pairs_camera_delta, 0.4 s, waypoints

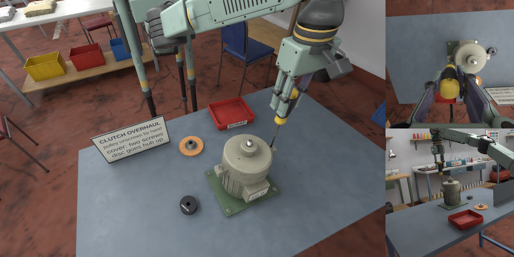R 220 -59 440, 7 67 73, -95 28 -16, 31. Base. Camera 628, -8 -67 -74

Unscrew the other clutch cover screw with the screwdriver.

position x=-1 y=+4 z=+2 rotation rx=-4.1 ry=-36.2 rz=-39.5 grip=-9 | base forward=+0 left=+0 turn_left=+0.0
